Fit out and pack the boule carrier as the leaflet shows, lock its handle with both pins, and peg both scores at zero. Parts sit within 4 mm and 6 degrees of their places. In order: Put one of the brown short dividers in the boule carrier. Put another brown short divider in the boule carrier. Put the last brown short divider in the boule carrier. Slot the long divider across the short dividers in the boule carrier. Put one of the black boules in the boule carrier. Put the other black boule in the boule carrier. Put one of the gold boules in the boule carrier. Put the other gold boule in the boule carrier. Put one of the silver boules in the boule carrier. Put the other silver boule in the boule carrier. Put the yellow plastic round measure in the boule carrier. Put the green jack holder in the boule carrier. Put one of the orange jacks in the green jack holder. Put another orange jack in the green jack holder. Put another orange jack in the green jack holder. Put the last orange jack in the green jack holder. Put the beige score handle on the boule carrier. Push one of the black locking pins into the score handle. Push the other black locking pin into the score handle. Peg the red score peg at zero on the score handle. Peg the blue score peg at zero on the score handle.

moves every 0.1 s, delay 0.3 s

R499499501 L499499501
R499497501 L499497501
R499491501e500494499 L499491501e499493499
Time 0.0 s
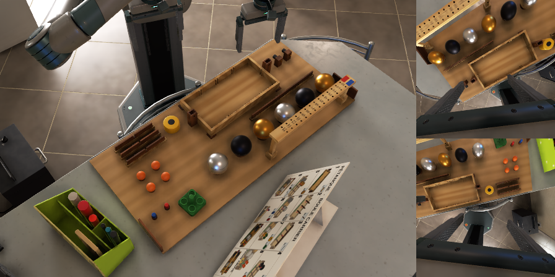C558 R464733487500600500405500469128e395704458 L544758509500600500405500469128e606725554

R498483501e500485499 L498482501e499484498
R498474501e500476499 L498473501e499475498
R498468501e500472500 L498468501e499471498
R498466501e501471501 L498466501e499471498
R499470501e501474500 L499470501e499473498
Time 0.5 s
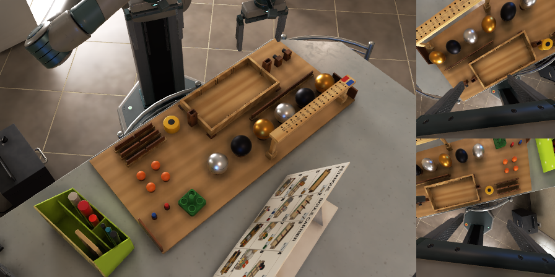C558 R464729487500600500405500469128e395699458 L544754509500600500405500469128e606720554

R499473501e500476500 L499472501e499475498
R499475501e500478499 L499474500e499476499
R499475501e500478499 L499475501e499477499
R498475501e500478499 L498475501e500477499
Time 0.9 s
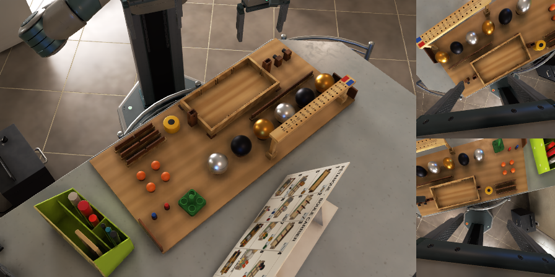C558 R464719487500600500405500469128e395691458 L544744509500600500405500469128e606712554

R498480501e499480498 L498479501e500479500
R498487501 L498486501e500486499
L499494501e500493500
R499498501 Le500499500
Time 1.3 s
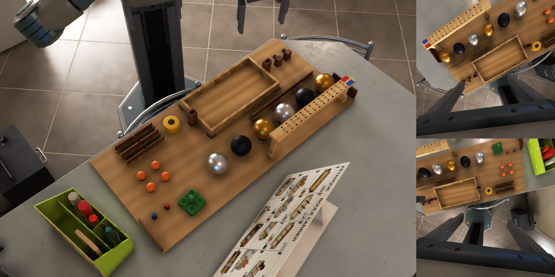C558 R464709487500600500405500469128e395680458 L544734509500600500405500469128e606701554

hold
hold
hold
hold
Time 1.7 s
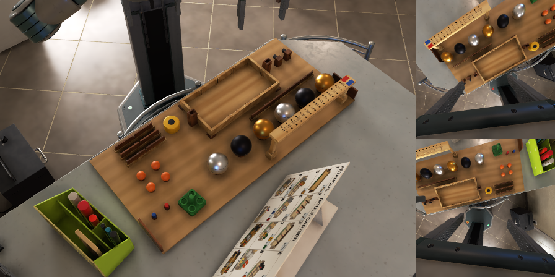C558 R464707487500600500405500469128e395678458 L544732509500600500405500469128e607700554

B500497506
B501489519
B503479535
B504470549
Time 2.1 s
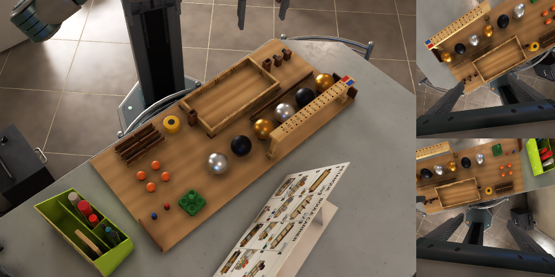C558 R464707487500600500405500469128e395678458 L544732509500600500405500469128e607699554

B505464560
B506461567
B506460568
B505462565
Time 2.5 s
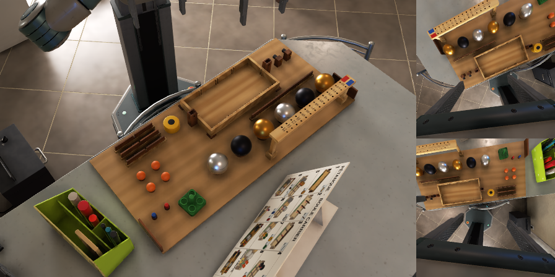C558 R468707486500600500409500458128e401678450 L545732517500600500409500457128e602699566

B505467558
L499499501 B504474546
B502482530
B501492514
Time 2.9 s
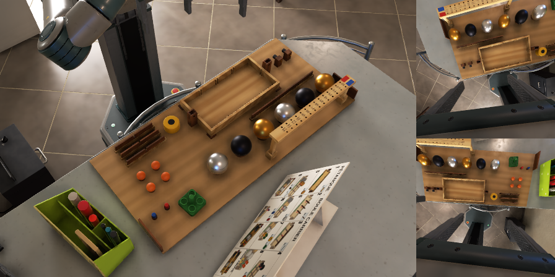C558 R474707484500600500420500440128e416678435 L543732530500600500420500440128e590699590

hold
hold
hold
hold
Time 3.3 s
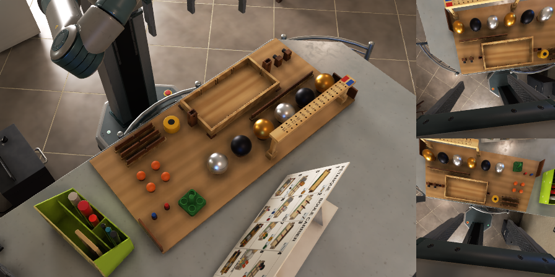C558 R477707483500600500424500435128e425678429 L542732534500600500424500434128e583699600

hold
R496501497500501500500e495500498 L502499499500501500500
R495505494500503500500e488498496 L507499498500502500500e500497505
R492512491500508500500e478496493 L512502498500508500500e500494509
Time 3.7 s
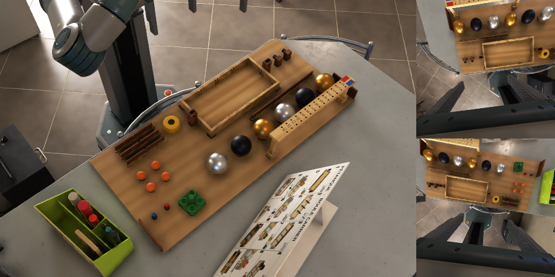C558 R477707484500600500424500435128e425678429 L543732535500600500424500435128e583699600

R490521488500514500500e470496491 L514505497500514499500e500492511
R487530483500519500500e462495490 L518510496500518499500e500495512
R486537479500521499460e457495490 L522514495500520500460e500497513
R485541477500521499460e456495491 L525516494500521500460e500499513
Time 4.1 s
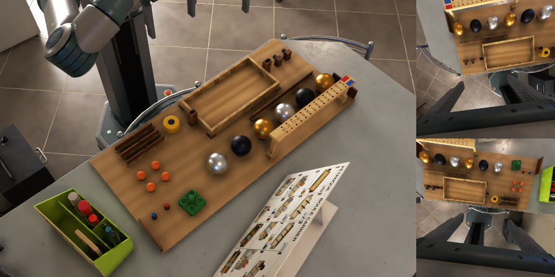C558 R476710481499600500421500439128e421677428 L546733534499600500421500439128e583698602

R485543477500521499460e461503491 L527518494499522500460e499500512
R485543478500522500460e468513491 L527518494499522499460e501504508
R485543478500522500460e472521490 L527518494499522499460e500508505
R485543478500522500466e474525490 L527518494499522499463
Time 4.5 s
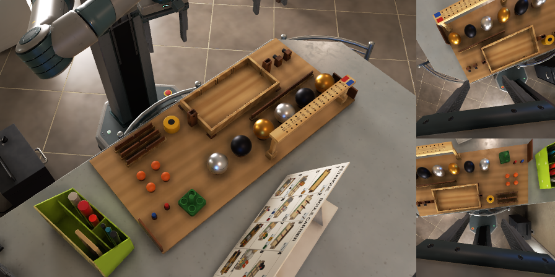C558 R472723474500600500408500461085e407675425 L554738532499600501408499460088e583697606

R485543477500521500500e475527491 L527518494500522499500
R485543478500522499500e474527492 L527518494500521499500
R484543478500522500500 L527518494500521499500
R485543478500522500500 L527518495499522499500
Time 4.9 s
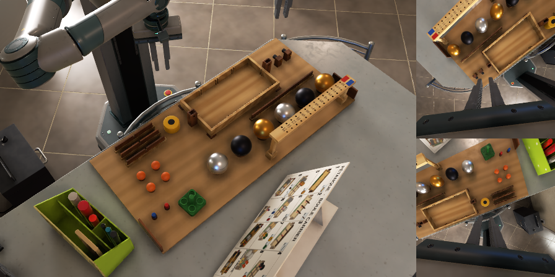C558 R467739466500600500401500487020e396680422 L564745530499600500401499486020e583699609

R485543478499521500500 L527518495499522499500
R485543478499521500500 L527518495499522499500
R485543478499521500500 L527518494500521499500
R485543477500522499500 L527518494500521499500
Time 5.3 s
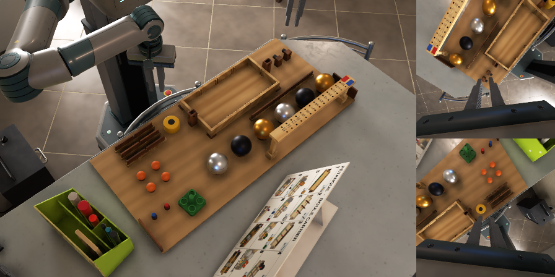C558 R462755458499600501401499514020e387690419 L574752527500600500401500513020e583703610

R485543477500522499500 L527518494500522499500
R485543477500522499500 L527518494500522500500
R485543478499522500500 L527518494499522500500
R486543478499522500500 L527518494499522499500
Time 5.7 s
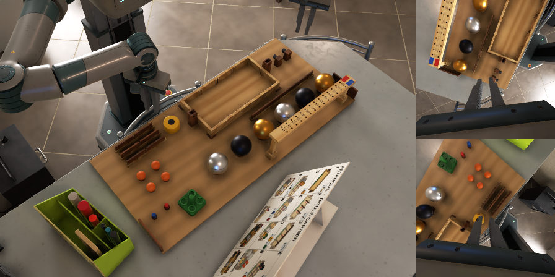C558 R457770449500600500408500539020e379699418 L584758525500600500408500538020e583706609

R486542479499521500500 L526518495499521499500
R487538481499520500500 L523516496500520499500
R489534484499517500500 L519514497500518499500
R492527489500511499500 L513514497500512499500
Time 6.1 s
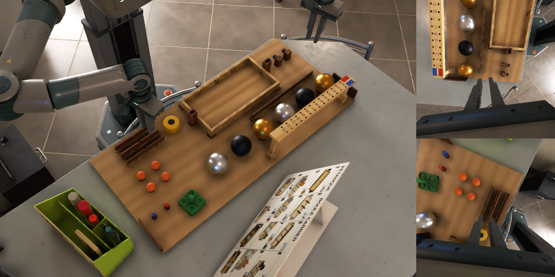C558 R452788440500600500424500565020e370710419 L595766523499600500424500564020e584710607

R495521493500506499500 L509515498
R497514497 L505512499
R499508500 L502507501
R499503501 L500503501
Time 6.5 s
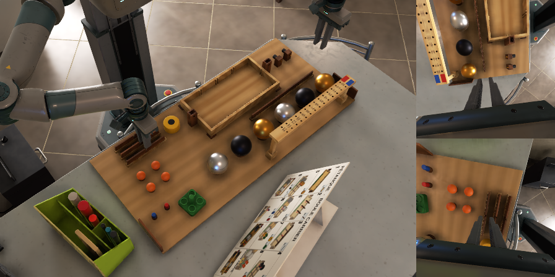C558 R449798436500600500435500576020e367715420 L601771522500600500435499576020e583712605

R499501501
L499500501
hold
hold
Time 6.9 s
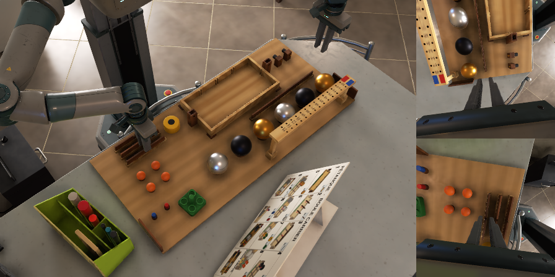C558 R449801435500600500436500577020e366717420 L602774521500600500435500576020e583713605

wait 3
R500499502 L498498502
hold
hold
R499499501
hold
